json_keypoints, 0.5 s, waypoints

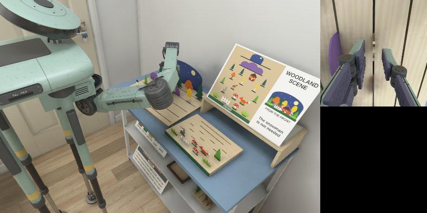R 667 -34 100, -1 1 -100, -100 -9 1, 24. Base. Camera 3 -839 824, 46 62 -63, 81 -59 1
{"arm": {"points": [668.0, -35.1, 219.7, 689.3, -32.6, 99.6, 645.5, -36.4, 99.8]}, "base": [0.0, 0.0, 0.000]}

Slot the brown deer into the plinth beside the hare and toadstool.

{"arm": {"points": [666.9, -34.4, 176.8, 688.6, -32.2, 56.7, 644.8, -35.9, 56.8]}, "base": [-0.1, 0.0, 0.000]}
